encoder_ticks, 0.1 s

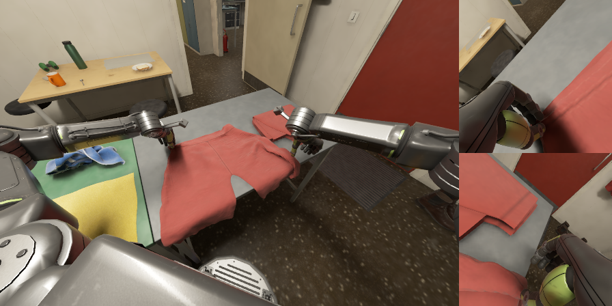R joints 96 19 -107 84 -119 87 -69, 581 -111 875, 1 1 -100, 75 -66 0, 42, tips 15 18 124, 21 75 125, 4 76 125, -13 76 122, -28 78 109. L joints 84 75 -99 107 46 -63 78, 487 426 835, 1 0 -100, -85 -52 0, 4, tips 15 -39 124, 21 -57 124, 4 -59 125, -13 -54 122, -28 -56 109. Torso joints 360. Base. Head 18 48. Camera 98 26 1327, 64 21 -74, 31 -95 0
3135,2260,830,3007,692,3034,1266,42,15,18,124,21,75,125,4,76,125,-13,76,122,-28,78,109,3000,2907,920,3270,2574,1330,2936,4,15,-39,124,21,-57,124,4,-59,125,-13,-54,122,-28,-56,109,360,0,0,2048,2253,2593

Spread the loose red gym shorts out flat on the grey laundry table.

3135,2260,830,3007,692,3034,1266,42,15,18,124,21,75,125,4,76,125,-13,76,122,-27,77,109,2993,2905,918,3268,2567,1336,2941,12,15,-33,125,21,-61,125,4,-59,125,-13,-61,122,-28,-63,109,360,0,0,2048,2253,2593
